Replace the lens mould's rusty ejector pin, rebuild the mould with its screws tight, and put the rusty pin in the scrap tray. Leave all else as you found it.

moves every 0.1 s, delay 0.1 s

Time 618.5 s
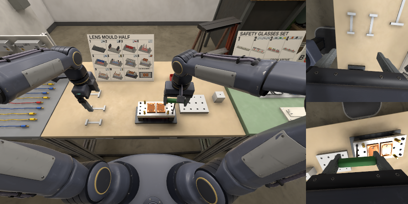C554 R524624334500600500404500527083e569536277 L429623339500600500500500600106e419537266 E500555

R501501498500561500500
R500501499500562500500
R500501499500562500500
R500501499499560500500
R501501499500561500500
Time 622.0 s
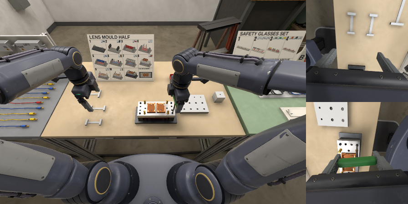C554 R525623335500600500535500406083e573538279 L429623339500600500500500600106e419537266 E500555

R500499499501437500500
R500499499501438500500
R500500499500442500500
R500501499500462500500
R500501499500484500500
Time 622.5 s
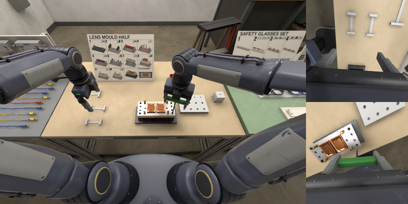C554 R524623335500600500596500473083e575539280 L429623339500600500500500600106e419537266 E500555

R501502499
R501502499
R500503499
R500502499500504500500
R500501499500524500500
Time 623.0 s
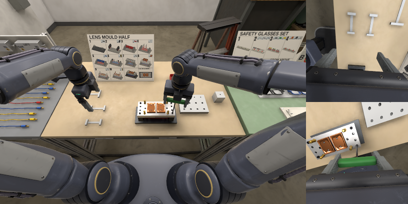C554 R524624335500600500597500478083e575539281 L429623339500600500500500600106e419537266 E500555

R501501499500546500500
R501501499500559500500
R501501499500562500500
R501501499500562500500
R501501499500562500500
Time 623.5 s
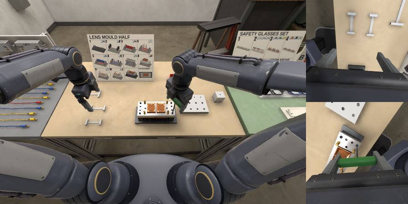C554 R525624335499600500538500407083e573538279 L429623339500600500500500600106e419537267 E500555

R501501499500563500500
R500501499500563499500
R500501499500561499500
R501501498500562500500
R501501498501562500500
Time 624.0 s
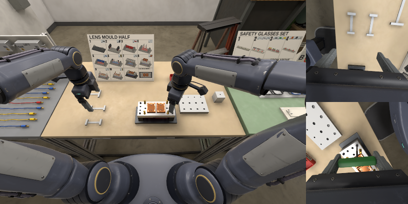C554 R525624335500600500435500424083e571537278 L429623339500600500500500600106e419537267 E500555

R501501498500563500500
R501501499500562500500
R501501499500563500500
R501501499500562500500
R500501499500563500500
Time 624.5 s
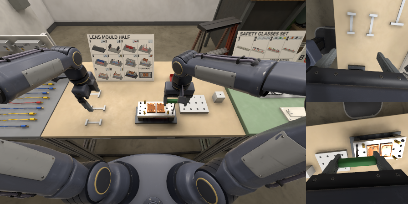C554 R525624334500600500403500524083e569536277 L429623339500600500500500600106e419537267 E500555

R500501499500563500500
R500501499500562500500
R501501499500563500500
R501501499500562500500
R500501499500563500500
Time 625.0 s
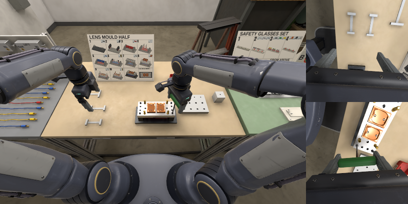C554 R525624335500600500478500597083e566535276 L429623339500600500500500600106e419537267 E500555

R500501499500562500500
R500501499500563500500
R500501499500557500500
R500501499500537500500
R500501498500516500500
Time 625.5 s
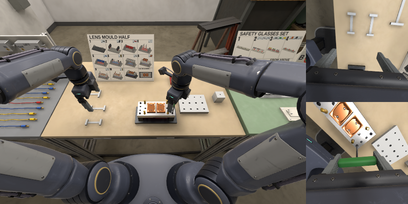C554 R524624335500600500567500574083e564534275 L429623339500600500500500600106e419537267 E500555

hold
hold
R501498499500501500500
R501495499500497500500
R500495498500476500500
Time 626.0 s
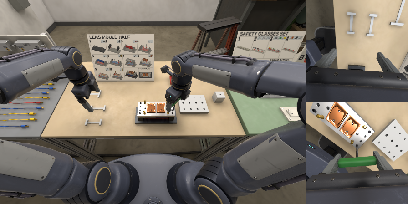C554 R525624334500600500570500572083e564534274 L429623339500600500500500600106e419537266 E500555

R500497498501454500500
R500499499500442500500
R501499499500438500500
R501499499500438500500
R501499498500439500500
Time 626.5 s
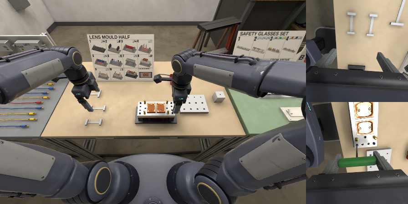C554 R525623334500600500479500598083e566535275 L429623339500600500500500600106e419537266 E500555

R501500499500439500500
R501500499500439500500
R501499499500439500500
R500499499500438500500
R500499499500439500500
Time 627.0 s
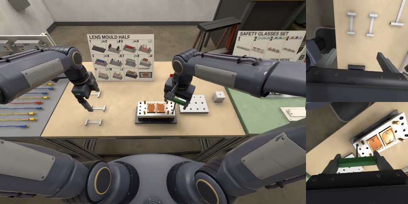C554 R525623334500600500407500537083e568536275 L429623339500600500500500600106e419537266 E500555

R501500499500438500500
R501500499500438500500
R500499499500439500500
R500499499500438500500
R500499500501438500500
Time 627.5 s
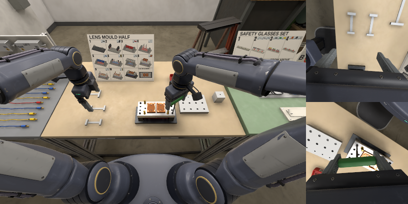C554 R525623334500600500425500434083e570536277 L429623339500600500500500600106e419537266 E500555

R501500500501438500500
R501500499500438500500
R500500499500438500500
R500499499500439500500
R500499499501439500500
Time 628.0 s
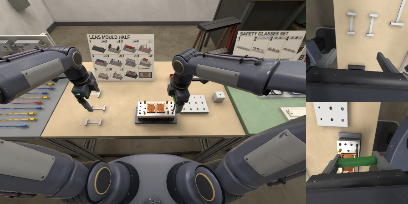C554 R525623334500600500525500403083e572537278 L429623339500600500500500600106e419537266 E500555

R500499499501438500500
R500499499500438500500
R500500499500442500500
R500501499500464500500
R500501499500486500500
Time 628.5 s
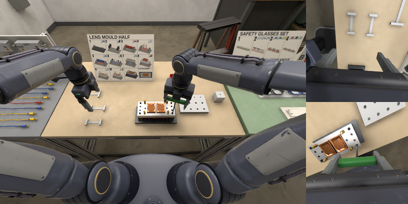C554 R525623335500600500596500473083e574538280 L429623339500600500500500600106e419537266 E500555

R500502499500497500500
R500502499
R501503499
R501502499500504500500
R501501499500524500500
